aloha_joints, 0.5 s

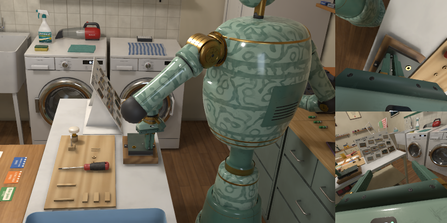R joints -34 22 7 116 -78 37 -103, 333 -237 196, 80 58 -14, 58 -81 -1, 110. L joints 5 56 -44 119 68 -93 -115, 261 297 69, 0 1 -100, 20 98 1, 8. Torso joints 487. Base. Camera -981 1098 910, 74 -53 -41, -56 -83 6
[0.082, 0.984, -0.761, 2.069, 1.188, -1.631, -2.009, 0.07, -0.602, 0.384, 0.131, 2.031, -1.358, 0.646, -1.799, 1.00, 0.487, 0.000, 0.000, 0.000]

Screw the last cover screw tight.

[0.083, 0.985, -0.762, 2.071, 1.195, -1.638, -2.002, 0.21, -0.602, 0.384, 0.131, 2.031, -1.358, 0.647, -1.800, 1.00, 0.487, 0.000, 0.000, 0.000]
